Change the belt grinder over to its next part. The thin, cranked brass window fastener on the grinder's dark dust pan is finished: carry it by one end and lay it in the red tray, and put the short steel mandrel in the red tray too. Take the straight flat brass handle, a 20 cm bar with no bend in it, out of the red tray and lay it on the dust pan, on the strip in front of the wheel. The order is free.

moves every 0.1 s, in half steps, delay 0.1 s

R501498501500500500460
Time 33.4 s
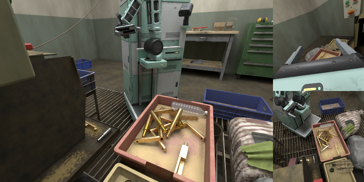C525 R488502447529507404405514473110e525435526

R494508497503502500460
R484524491506504500460
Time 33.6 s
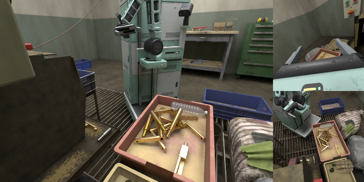C525 R488502447528508404405514473102e524435526

R467548480514510500460
R450570472521516501476
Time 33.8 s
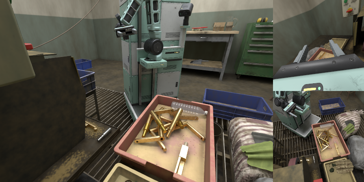C525 R485507445526511404404516476070e521435524

R438586466527520501500
R437590465531522499500
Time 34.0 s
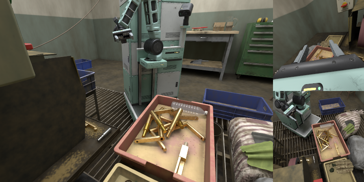C525 R477517440518522404403518486047e515436521

R435592464531524499500
R432594464533526500500
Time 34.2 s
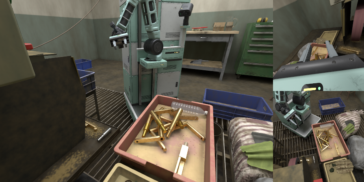C525 R473524437512530405402519493047e510438517

R430600464533526500500
R430598464533524500500
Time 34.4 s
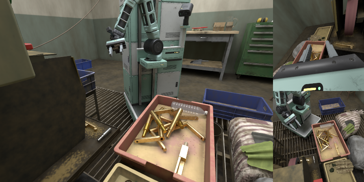C525 R464537433502543410402519506047e504440512

R430598464533524500500
R430598464534526499500
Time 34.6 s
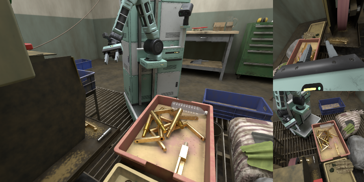C525 R459544430497550413403518513047e498443506

R428598465534526499500
R430598467533526500500e449544438
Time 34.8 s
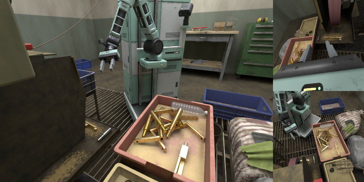C525 R452554426491560420404517524047e493447500

R428598465533524500500e450550434
R430596467533524500500e456556431
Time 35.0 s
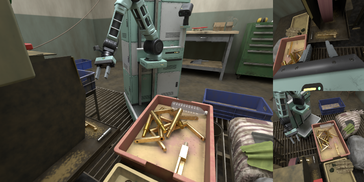C525 R445564423484568428407513533047e488452494

R431592468533524500500
R437586471533526500500
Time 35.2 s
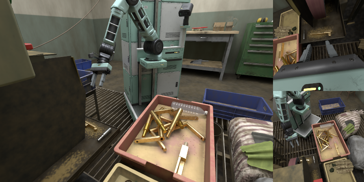C525 R436576419478577441410508544047e484457487

R444574475527522501500
R454562479521518501500
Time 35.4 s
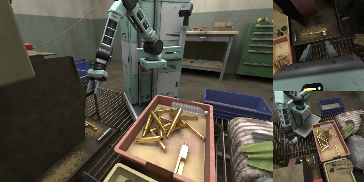C525 R432582417475581448413505549047e480463481

R463546484516512501500
R476530488510508501500
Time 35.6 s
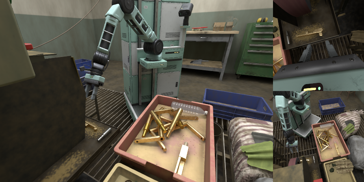C525 R427588414472585455416501554047e477468478

R484516493506504500500
R493510496503502500500
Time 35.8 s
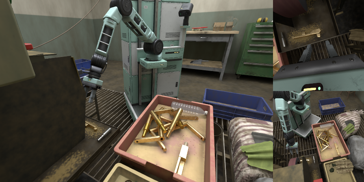C525 R426590414472586457417500555047e475470478

R493504499
hold
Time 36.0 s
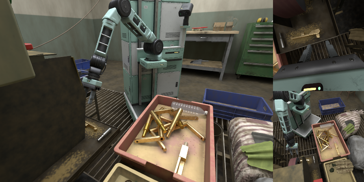C525 R426591413472586457417500555047e474471478

hold
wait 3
R503496503
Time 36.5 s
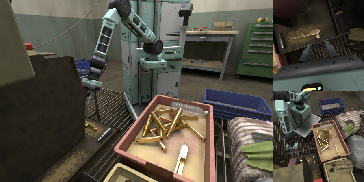C525 R426591413472586457417500555047e474471478

hold
R501496501
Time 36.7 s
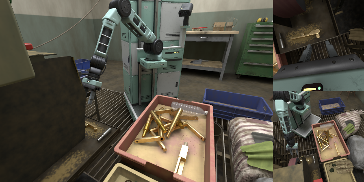C525 R426591414472586457417500555047e474471478

hold
hold
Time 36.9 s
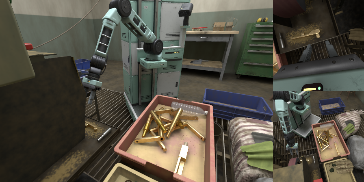C525 R426590414472586457417500555047e474471478

R500500500500502500485
R497510494
R494524486
